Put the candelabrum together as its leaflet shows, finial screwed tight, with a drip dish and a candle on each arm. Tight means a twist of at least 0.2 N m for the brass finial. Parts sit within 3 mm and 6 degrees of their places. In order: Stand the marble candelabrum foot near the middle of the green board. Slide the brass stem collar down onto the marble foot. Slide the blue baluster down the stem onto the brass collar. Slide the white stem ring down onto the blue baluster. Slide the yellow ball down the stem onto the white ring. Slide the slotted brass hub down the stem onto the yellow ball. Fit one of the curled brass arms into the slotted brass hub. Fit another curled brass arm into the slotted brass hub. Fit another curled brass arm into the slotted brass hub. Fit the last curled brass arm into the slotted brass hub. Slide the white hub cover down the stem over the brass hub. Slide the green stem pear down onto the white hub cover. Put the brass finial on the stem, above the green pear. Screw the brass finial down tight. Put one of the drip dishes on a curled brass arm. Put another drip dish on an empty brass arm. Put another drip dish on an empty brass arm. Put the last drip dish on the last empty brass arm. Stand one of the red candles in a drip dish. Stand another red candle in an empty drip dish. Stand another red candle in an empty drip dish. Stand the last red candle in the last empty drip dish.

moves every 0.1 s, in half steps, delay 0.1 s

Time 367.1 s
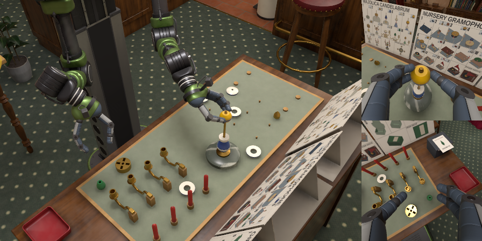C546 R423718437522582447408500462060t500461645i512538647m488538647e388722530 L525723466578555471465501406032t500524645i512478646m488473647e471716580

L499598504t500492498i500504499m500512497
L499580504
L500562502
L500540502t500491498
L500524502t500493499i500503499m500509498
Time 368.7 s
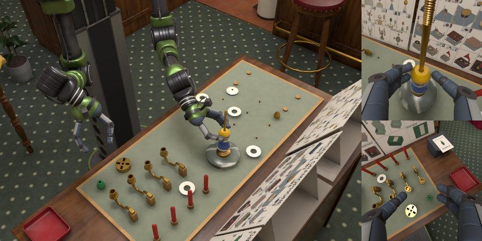C546 R423718437522582447408500462060t500461645i512538647m488538647e388722530 L525740466579554471465501406040t500529646i512473646m488470647e470717583

R503514508502498500500t500496500i500504500m500504500 L480490509t500505500i500494500m500496500
R506530517506494503500 L463482517t500505500i500494500
R511546524508492503500i500503500m500503500 L450476523
R515568534511486506500 L447472531500502500500
R518584541513484506500 L458470539500506500500
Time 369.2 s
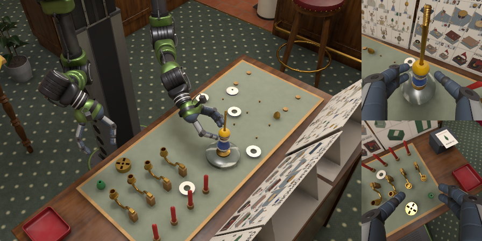C546 R425725440523584451409500458067t500458645i512541647m488541647e388722534 L518737469578554470464501407050t500534646i512467646m488467647e468718587

R522600547515480508500 L478468553498512500500
R523608550517478510500 L502468571498518500500
R525612552517478510500 L526466590498524500500
R525610552517478510500 L544464605500530500500
R521598549515480508500 L556464615498532498500
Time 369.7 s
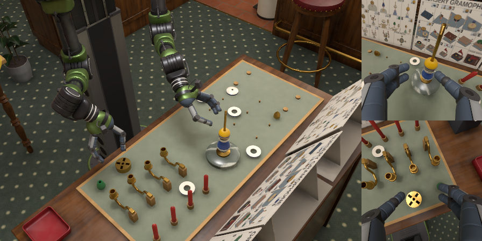C546 R430747449523591465417500445067t500458645i512541647m488541647e386721541 L519731483574555460452500412051t500534646i512467646m488467647e467721603

R516584543511482508500 L562464618498532498500
R514564532509486505500 L565466622497532495500
R509548523507490505500 L567468623497532493500
R506532517 L567470625495532493500
R503520510 L567472627493532493500
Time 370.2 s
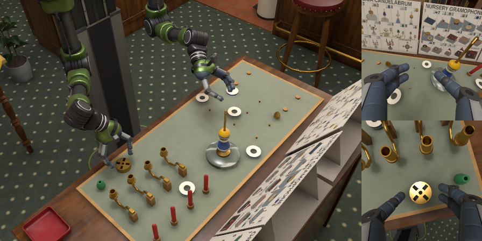C546 R433761456522594473422500437067t500458645i512541647m488541647e385721543 L532725507564552443433500425051t500534646i512467646m488467647e459721618

R501510506 L565474626491532493500
L563476626491532491500
L556478615491530491500
L550482602491526493500
L541488583493520495500
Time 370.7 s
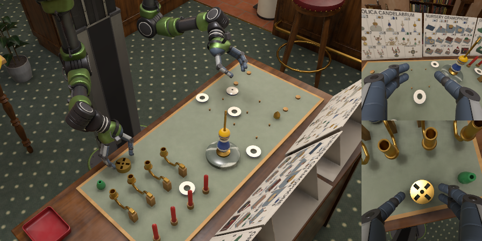C546 R433762457522594473423500437067t500458645i512541647m488541647e385721543 L544720531552545427419500442051t500534646i512467646m488466647e455721616

L531492563497514495500
L520496541498510498500
L512498526
hold
hold
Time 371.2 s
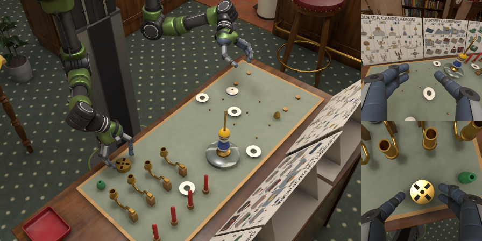C546 R433762457522594473423500437067t500458645i512541647m488541647e385721543 L549719540547542422414500448051t500534646i512467646m488466647e458721613

L499498504
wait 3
R498508500500498500500
R498518500
R498528500
R498532500t500504500i500496500m500496500
